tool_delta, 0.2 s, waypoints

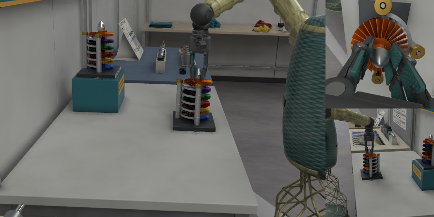R 155 362 1640, 0 100 0, -97 0 25, 31. Base. Camera 579, 1 30 95, 100 -3 0

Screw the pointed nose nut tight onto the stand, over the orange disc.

R500500500500500512490 B500500500
